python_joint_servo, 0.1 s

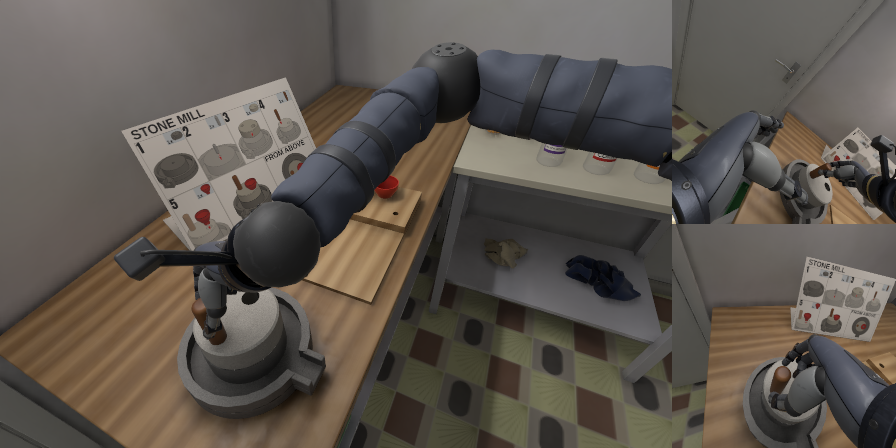R joints 91 30 -99 95 45 -84 132, 656 -139 178, 34 22 -91, 59 -81 2, 29, tips 15 16 124, 15 78 125, 7 43 70, -10 41 62, -22 40 56. L joints 23 15 -6 119 41 -67 72, 577 99 268, 27 -91 -30, -95 -31 9, 96, tips 15 12 123, 21 -106 124, 4 -106 125, -13 -107 122, -28 -104 102. Torso joints 670. Base. Camera 422 88 545, 16 -74 -65, -98 -17 -5
right.servo_j([1.588, 0.528, -1.723, 1.653, 0.793, -1.472, 2.300])
right.gripper.move(0.029)
right.move_thumb(0.015, 0.016, 0.124)
right.move_index(0.015, 0.078, 0.125)
right.move_middle(0.007, 0.043, 0.070)
right.move_ring(-0.010, 0.041, 0.062)
right.move_little(-0.022, 0.040, 0.056)
left.servo_j([0.393, 0.260, -0.096, 2.079, 0.720, -1.171, 1.252])
left.gripper.move(0.096)
left.move_thumb(0.015, 0.012, 0.123)
left.move_index(0.021, -0.106, 0.124)
left.move_middle(0.004, -0.106, 0.125)
left.move_ring(-0.013, -0.107, 0.122)
left.move_little(-0.028, -0.104, 0.102)
torso.move(0.670)
base.move(0.000, 0.000, 0.000)

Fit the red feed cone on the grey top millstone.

right.servo_j([1.640, 0.540, -1.686, 1.666, 0.847, -1.519, 2.261])
right.gripper.move(0.060)
right.move_thumb(0.015, -0.005, 0.124)
right.move_index(0.015, 0.099, 0.125)
right.move_middle(0.007, 0.043, 0.073)
right.move_ring(-0.010, 0.041, 0.064)
right.move_little(-0.022, 0.040, 0.058)
left.servo_j([0.391, 0.260, -0.096, 2.079, 0.720, -1.170, 1.250])
